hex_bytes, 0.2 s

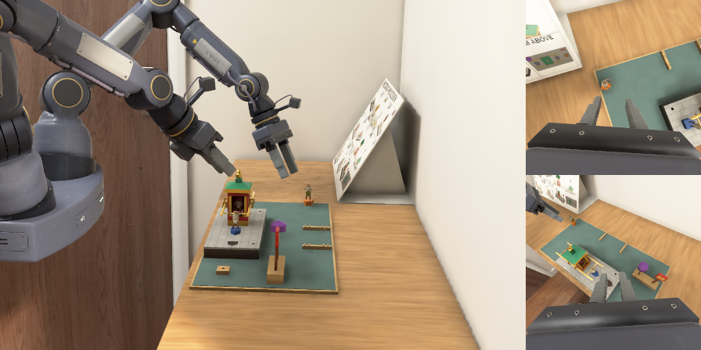R -70 352 1377, 58 72 39, 58 -3 -81, 21. L 67 456 1757, 41 89 -21, -45 0 -89, 44. Base. Camera 550, 0 26 97, 100 -1 0

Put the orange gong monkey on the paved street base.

6DA9F671970180993ECF586E76692480177D7EE98F800800800
